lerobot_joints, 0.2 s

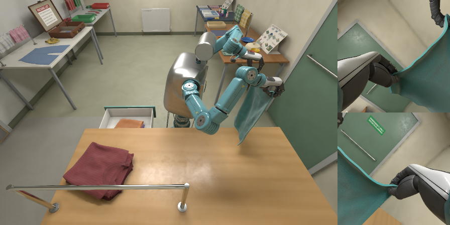R joints 105 66 -43 111 81 -82 28, 497 -300 1299, 43 13 -89, 86 25 45, 0, tips 17 42 123, 20 56 124, 4 52 122. L joints 144 -1 -82 94 72 -101 93, 439 -77 1298, 45 2 -89, -89 -4 -45, 0, tips 15 -40 123, 21 -54 125, 4 -54 124. Torso joints 279. Base. Camera 176 -1023 1793, -21 66 -72, 96 29 -1
{"right_j1.pos": 105.2, "right_j2.pos": 65.9, "right_j3.pos": -43.4, "right_j4.pos": 111.0, "right_j5.pos": 80.9, "right_j6.pos": -82.0, "right_j7.pos": 27.9, "right_grip.pos": 0, "right_thumb_x.pos": 16.9, "right_thumb_y.pos": 41.6, "right_thumb_z.pos": 123.0, "right_index_x.pos": 20.5, "right_index_y.pos": 56.0, "right_index_z.pos": 124.4, "right_middle_x.pos": 4.0, "right_middle_y.pos": 52.5, "right_middle_z.pos": 122.4, "left_j1.pos": 144.2, "left_j2.pos": -0.8, "left_j3.pos": -82.4, "left_j4.pos": 94.3, "left_j5.pos": 72.3, "left_j6.pos": -100.8, "left_j7.pos": 93.5, "left_grip.pos": 0, "left_thumb_x.pos": 14.7, "left_thumb_y.pos": -40.2, "left_thumb_z.pos": 123.4, "left_index_x.pos": 20.9, "left_index_y.pos": -53.8, "left_index_z.pos": 124.7, "left_middle_x.pos": 4.3, "left_middle_y.pos": -54.0, "left_middle_z.pos": 124.4, "t1.pos": 279.4, "forward.pos": 0.0, "left.pos": 0.0, "turn_left.pos": 0.0}

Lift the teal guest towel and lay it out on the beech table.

{"right_j1.pos": 105.5, "right_j2.pos": 69.3, "right_j3.pos": -44.8, "right_j4.pos": 110.3, "right_j5.pos": 84.4, "right_j6.pos": -79.5, "right_j7.pos": 24.5, "right_grip.pos": 0, "right_thumb_x.pos": 17.6, "right_thumb_y.pos": 57.5, "right_thumb_z.pos": 116.0, "right_index_x.pos": 20.0, "right_index_y.pos": 44.3, "right_index_z.pos": 119.7, "right_middle_x.pos": 4.1, "right_middle_y.pos": 51.1, "right_middle_z.pos": 121.7, "left_j1.pos": 148.2, "left_j2.pos": -3.9, "left_j3.pos": -85.5, "left_j4.pos": 91.5, "left_j5.pos": 76.3, "left_j6.pos": -98.4, "left_j7.pos": 95.6, "left_grip.pos": 0, "left_thumb_x.pos": 17.7, "left_thumb_y.pos": -58.0, "left_thumb_z.pos": 116.2, "left_index_x.pos": 20.5, "left_index_y.pos": -42.4, "left_index_z.pos": 119.8, "left_middle_x.pos": 4.6, "left_middle_y.pos": -48.8, "left_middle_z.pos": 121.9, "t1.pos": 278.1, "forward.pos": 0.0, "left.pos": 0.0, "turn_left.pos": 0.0}
